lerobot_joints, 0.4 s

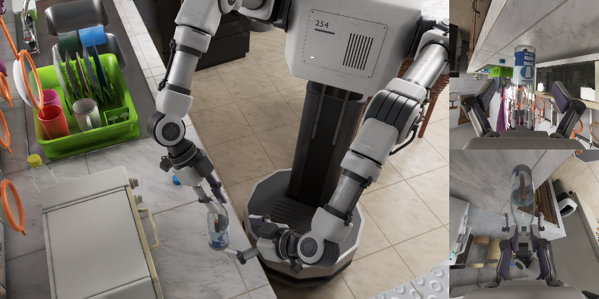R joints 126 2 81 45 -51 -116, 656 -140 198, 7 56 -82, -99 12 0, 23. L joints 98 -14 47 68 -68 -124, 668 -77 111, -13 -84 -53, 99 -16 0, 96. Torso joints 792. Camera 1159 99 997, -61 -27 -74, -40 92 0
{"right_j1.pos": 126.1, "right_j2.pos": 1.9, "right_j3.pos": 81.1, "right_j4.pos": 45.2, "right_j5.pos": -50.7, "right_j6.pos": -116.0, "right_grip.pos": 24, "left_j1.pos": 98.0, "left_j2.pos": -13.5, "left_j3.pos": 47.0, "left_j4.pos": 68.1, "left_j5.pos": -68.3, "left_j6.pos": -123.9, "left_grip.pos": 100, "t1.pos": 792.1}

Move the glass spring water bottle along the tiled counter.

{"right_j1.pos": 124.0, "right_j2.pos": 1.5, "right_j3.pos": 80.6, "right_j4.pos": 47.0, "right_j5.pos": -49.6, "right_j6.pos": -117.6, "right_grip.pos": 18, "left_j1.pos": 98.0, "left_j2.pos": -13.5, "left_j3.pos": 47.0, "left_j4.pos": 68.1, "left_j5.pos": -68.4, "left_j6.pos": -123.9, "left_grip.pos": 100, "t1.pos": 792.2}
